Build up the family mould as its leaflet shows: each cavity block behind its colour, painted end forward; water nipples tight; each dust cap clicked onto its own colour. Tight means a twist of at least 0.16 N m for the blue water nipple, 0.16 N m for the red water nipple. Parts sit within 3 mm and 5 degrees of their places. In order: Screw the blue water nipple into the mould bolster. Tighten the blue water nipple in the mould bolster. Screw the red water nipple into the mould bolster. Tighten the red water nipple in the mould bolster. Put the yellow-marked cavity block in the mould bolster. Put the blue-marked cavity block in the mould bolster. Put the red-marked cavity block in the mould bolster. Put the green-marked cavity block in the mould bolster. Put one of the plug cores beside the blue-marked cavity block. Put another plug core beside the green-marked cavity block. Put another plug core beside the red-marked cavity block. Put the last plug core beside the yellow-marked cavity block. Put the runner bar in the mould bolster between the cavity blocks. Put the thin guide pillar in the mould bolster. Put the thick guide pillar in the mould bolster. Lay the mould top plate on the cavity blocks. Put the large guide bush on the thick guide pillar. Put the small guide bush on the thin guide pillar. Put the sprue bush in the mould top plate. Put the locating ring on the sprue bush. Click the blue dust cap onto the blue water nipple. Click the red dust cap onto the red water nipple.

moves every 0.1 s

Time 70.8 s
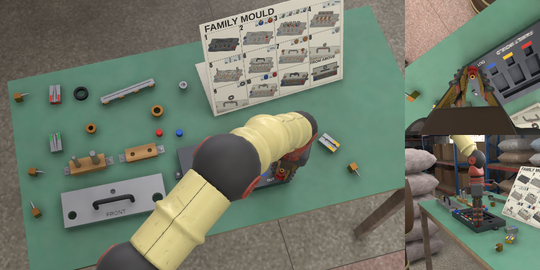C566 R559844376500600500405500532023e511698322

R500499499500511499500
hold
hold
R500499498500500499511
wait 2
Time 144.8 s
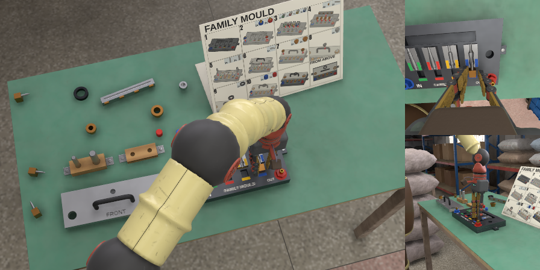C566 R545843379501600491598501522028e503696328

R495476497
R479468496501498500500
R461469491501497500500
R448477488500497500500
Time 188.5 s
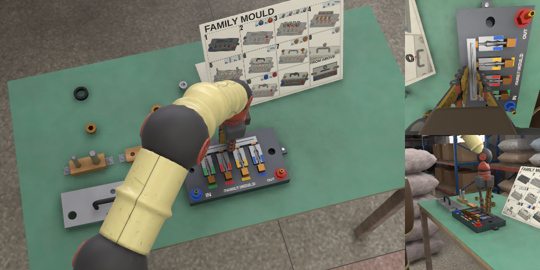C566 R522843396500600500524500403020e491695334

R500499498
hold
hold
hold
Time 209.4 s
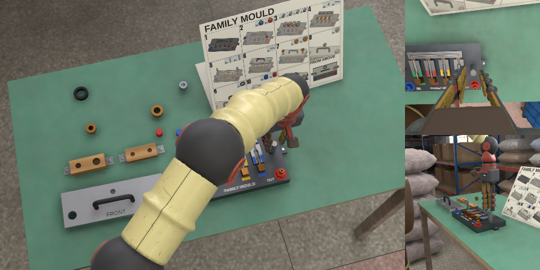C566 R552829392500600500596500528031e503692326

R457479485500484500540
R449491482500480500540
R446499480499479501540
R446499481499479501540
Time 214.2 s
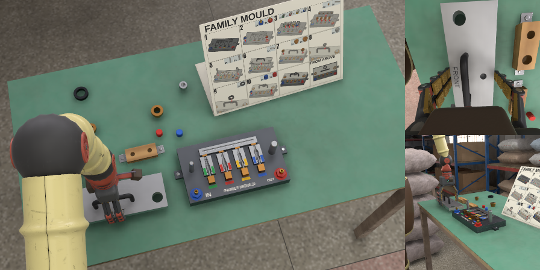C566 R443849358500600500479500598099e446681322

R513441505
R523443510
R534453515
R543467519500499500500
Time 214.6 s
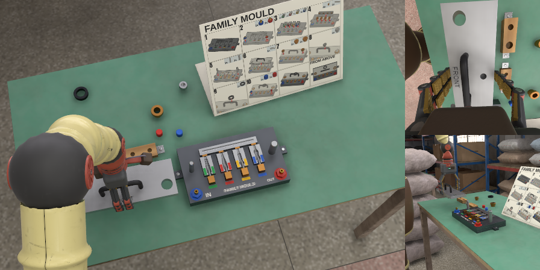C566 R453829361499600500479500598099e453668309

R548475522
R551484522
R552489522
R552492522501500499500
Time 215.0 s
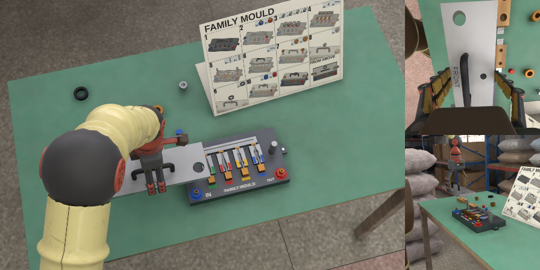C566 R474823370498600499477501597099e463668311

R552492522
R552492522
R553492522501499499500
R553493522
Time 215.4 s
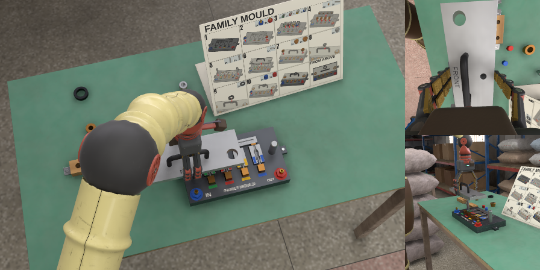C566 R496823379498600499476501597099e474673317

R553493522
R552495521
R549497520
R535503515
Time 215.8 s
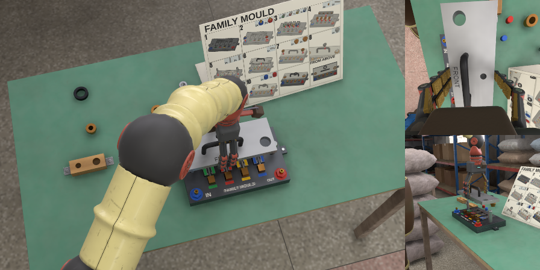C566 R519824388498600499476501597099e486680322

R520507509
R508503503501499498500
R502495501501499499500
Re503500506
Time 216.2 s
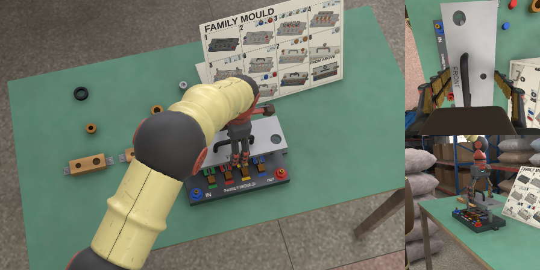C566 R524829390499600499475501597099e489684325

hold
R501494499
R501495499
R501498498501500500500
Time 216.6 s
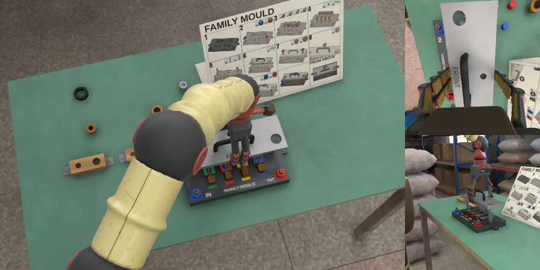C566 R524828390499600499476500597099e489684325

R500502498502500499500
R500505498
R500507499
R500512499
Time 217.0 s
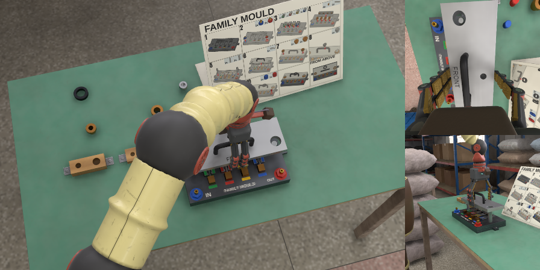C566 R524833390500600501476499597099e490686326

R500516498
R499515498
R500511499
R500503499
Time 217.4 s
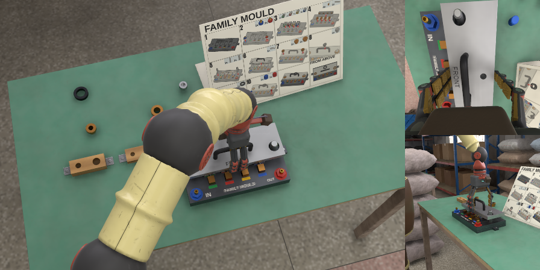C566 R524842390500600501476499597099e492692330

hold
hold
R499495499
R499495499
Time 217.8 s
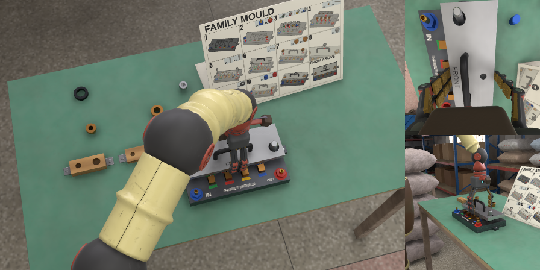C566 R524842390500600501476499597099e492692330

hold
hold
R499499499501500500511
hold
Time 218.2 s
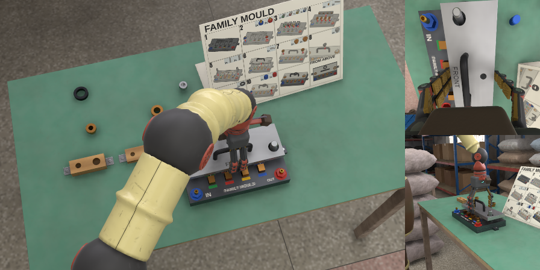C566 R524842390500600500476500597099e492692330

hold
R499499499501500500500
hold
hold
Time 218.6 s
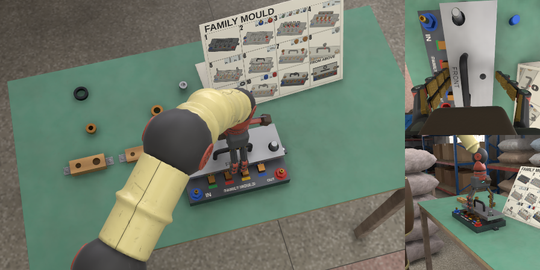C566 R524843390500600500476500597110e492692331

hold
R500498498
hold
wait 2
R500486499
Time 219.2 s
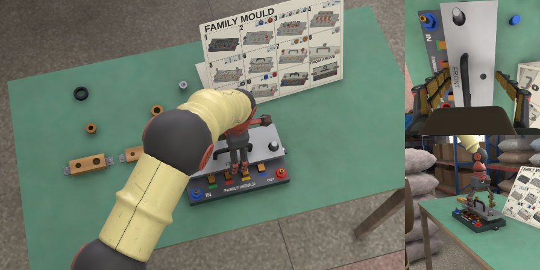C566 R524843390500600501476499597110e492692330

R500471499500500500460
R500456499500500500460
R498448499500501500460
R491444504500504500500
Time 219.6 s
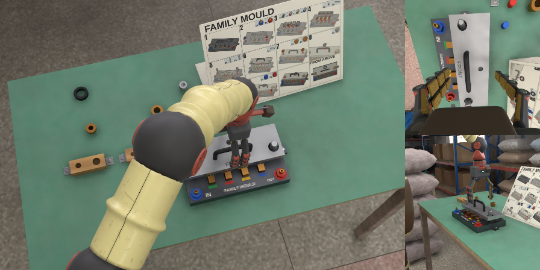C566 R524826390500600501476499597105e488682324

R481446511499508500460
R467464521499515500460
R455485529499520501500
R450497532499523501500
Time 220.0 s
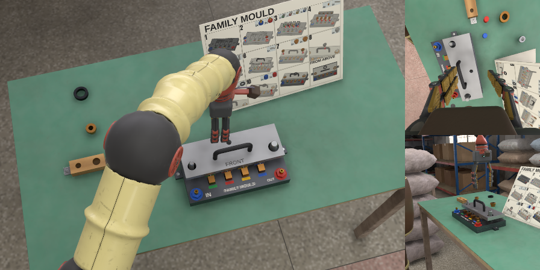C566 R511811399501600501496499600072e479676323

R450499533500523501500
R449499532500523501500
R449498531500523501500
R450498532501523501500
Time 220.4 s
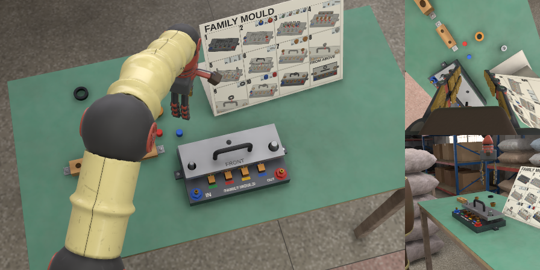C566 R492811412501600500527500596058e470680331

R451502531501523501500
R458518527501520501500
R467536521500515501500
R482551510500508501500
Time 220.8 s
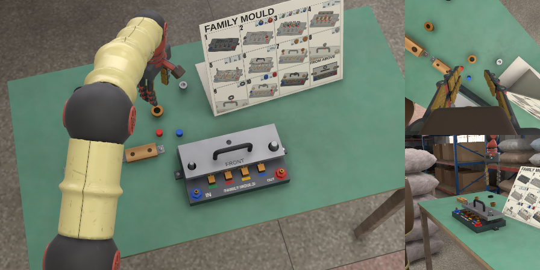C566 R472819426500600499557500582058e462689341

R494556502
R500546497
R500530497
R500514498
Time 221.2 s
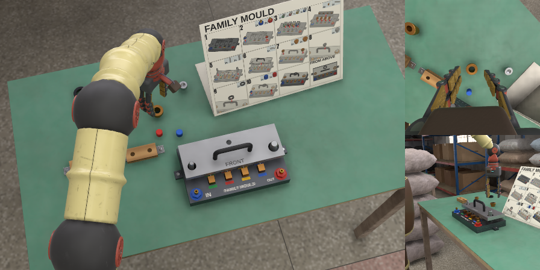C566 R470839427500600499559501581058e462701348

hold
hold
hold
R501507497
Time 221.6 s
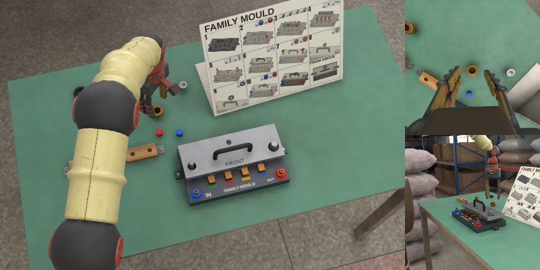C566 R470840427500600500559500581058e462701348

R501515497
R501518497
R500515498
R500508498
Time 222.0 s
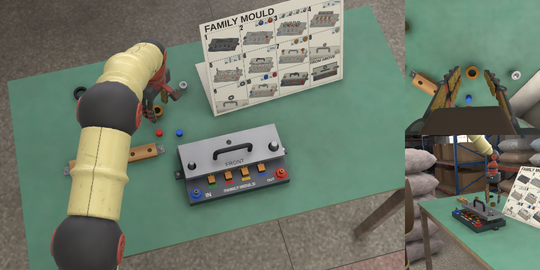C566 R471848427500600500559501581058e462706350

hold
hold
R500498498501500500469
hold
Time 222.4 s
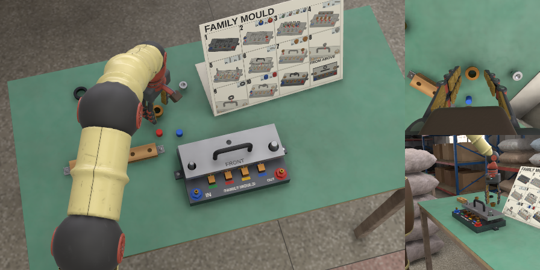C566 R471848427500600500559500581058e462706350

hold
hold
hold
hold
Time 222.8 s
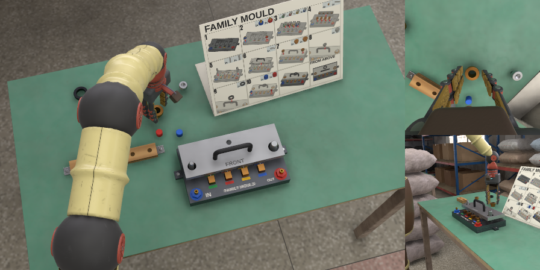C566 R471849427500600501559500581043e462706350

hold
hold
hold
hold
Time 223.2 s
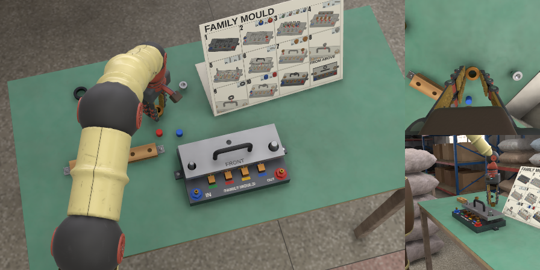C566 R471849427500600501559500581035e462706350

R499498499500500500490
hold
hold
hold
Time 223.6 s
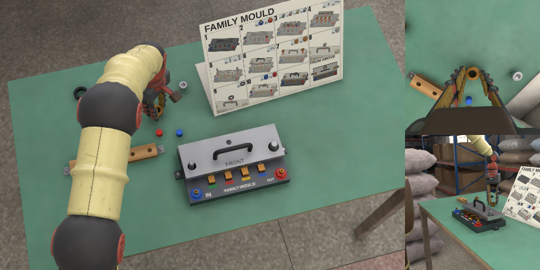C566 R471849427500600500559500581035e462706350

hold
hold
R500486498
R501472498
R505455497500501500500
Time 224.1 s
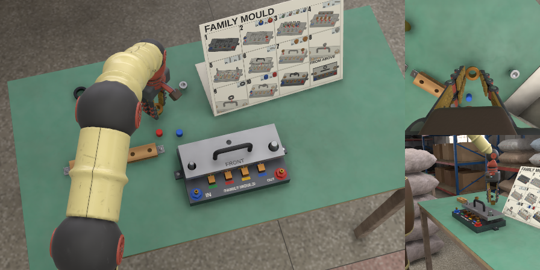C566 R471845427500600501559500581035e462702348

R511445494499503500500
R522442491500506500500
R532448486499508500500
R543460482499510500500
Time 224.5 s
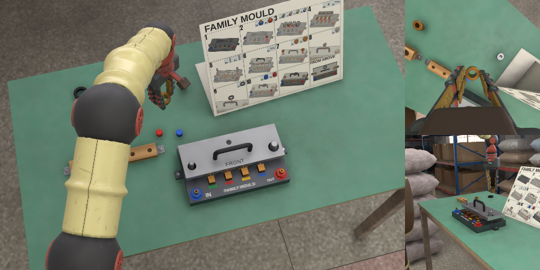C566 R479821423500600501565500576035e466688339

R551472480499512500500
R555484477499513500500
R556492476500514499500
R556496475500514499500
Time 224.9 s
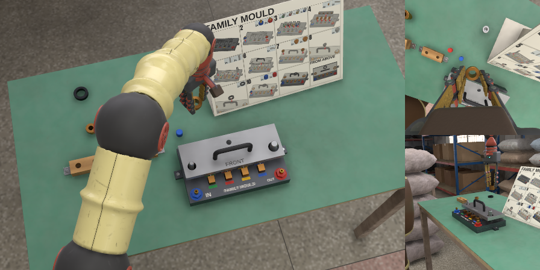C566 R502814414499600501578500562035e476683332

R557498475500514499500
R557498476500514499500
R557498476500514499500
R557499476500513499500
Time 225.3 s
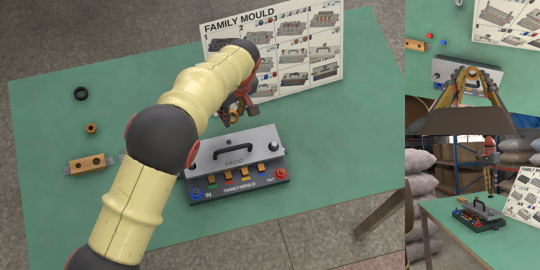C566 R524814405500600501588500547035e488682327

R556501476499513499500
R552509477499513499500
R546516480500511499500
R530520487500507499500
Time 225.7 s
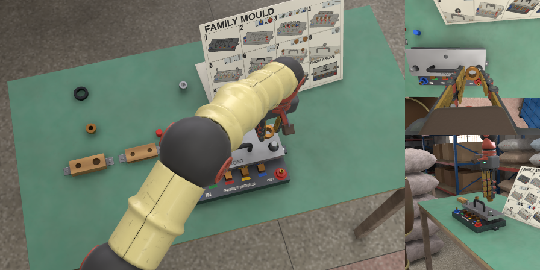C566 R550818394500600500596500528035e500687324

R514518494500504499500
R503511497
hold
hold
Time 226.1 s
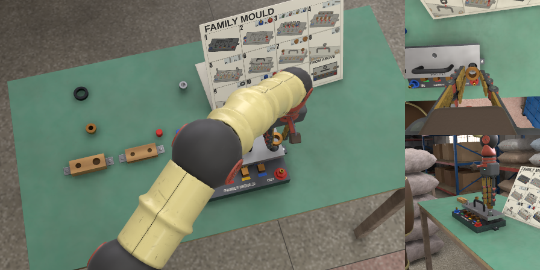C566 R554824392501600500597499524035e503690325

hold
R502503498501500501500
R503508498501500502500
R501510498
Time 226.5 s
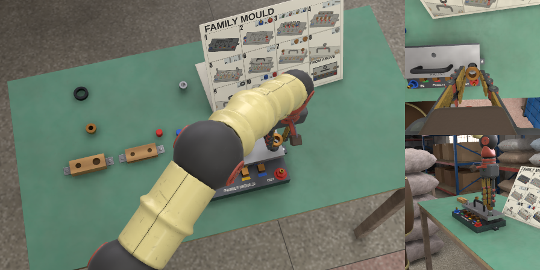C566 R554826392499600501597501524035e504692325

R500508499
R499509499
R499513499
R499513499
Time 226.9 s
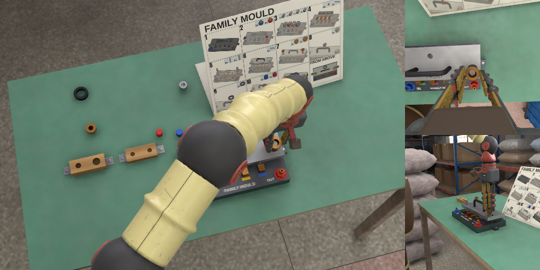C566 R554831392499600501597501524035e505695327

R500509499
R500508499
R500509498
R500506498
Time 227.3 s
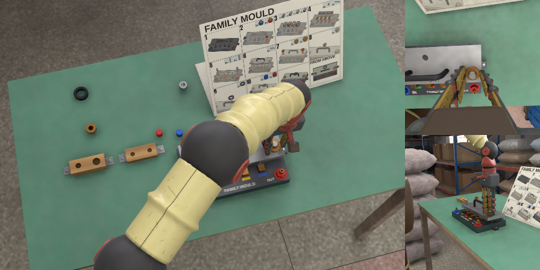C566 R554836392499600501597501524035e507698328

hold
hold
R500501498500500500513
hold
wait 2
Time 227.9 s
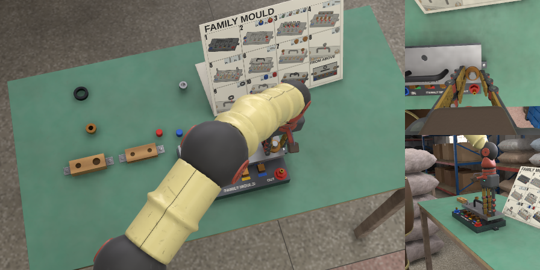C566 R554836392499600501597501524035e507698328

hold
hold
hold
R498498498
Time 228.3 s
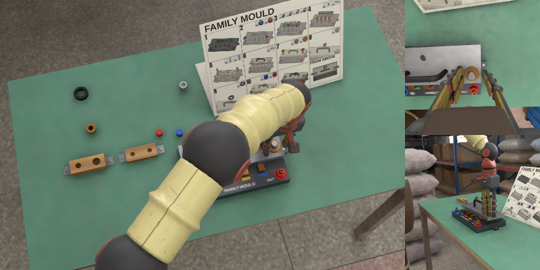C566 R554837392499600501597501524048e507698328

hold
hold
hold
R500487499500500500505
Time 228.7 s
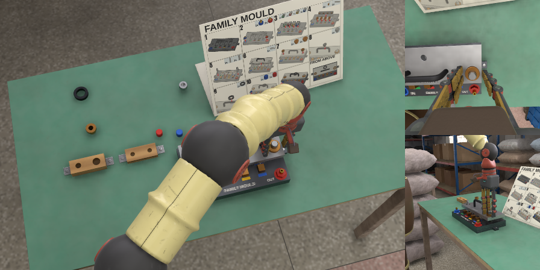C566 R554837392499600501597501524048e507698328

R498473499
R490457501
R477452502
R459461504
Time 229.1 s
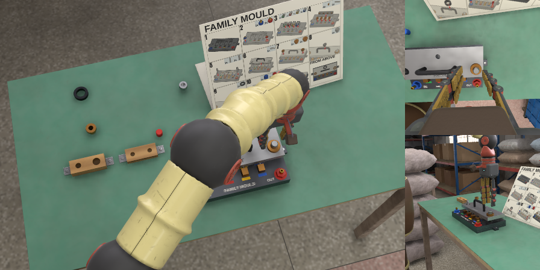C566 R551825393499600501597501524048e501688324

R445476506
R438489508
R436496509
R435499508
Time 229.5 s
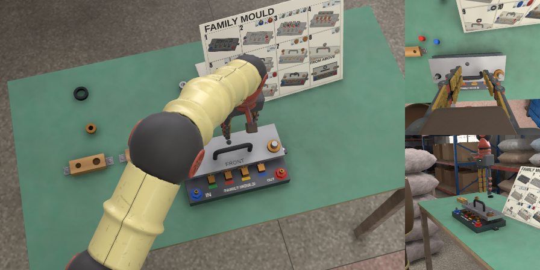C566 R524816397500600501597500524053e487680324

R436498508
R436498508
R435499507
R435499508
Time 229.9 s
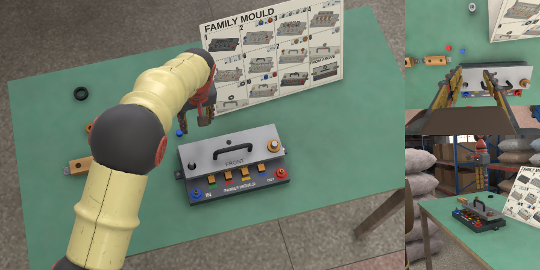C566 R500816400500600501597500524053e473677325

R435498508
R435498508
R435498508500500500500
R435498508
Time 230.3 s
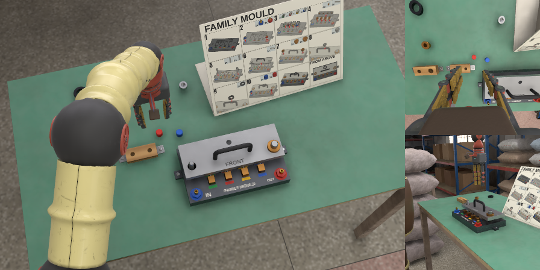C566 R472816405500600500597500524053e459676327

R435498509
R436499509
R437502508
R439512507
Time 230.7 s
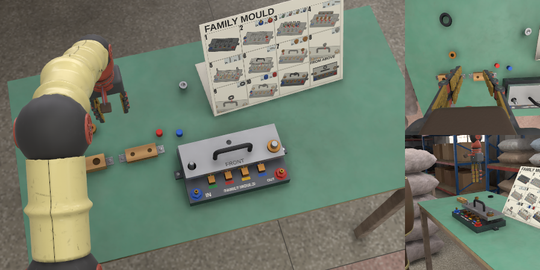C566 R440816410501600500597499524053e446679330

R445524506
R461540504500500501500
R478549503
R491543500
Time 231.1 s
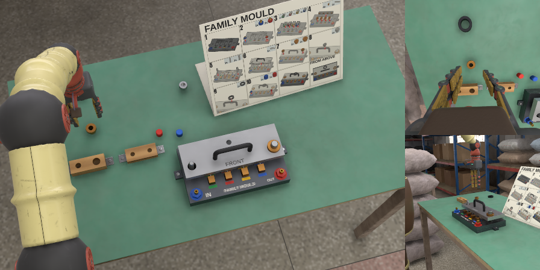C566 R423832412501600499597499524053e436690338

R498529500
R501513499
hold
R500498499
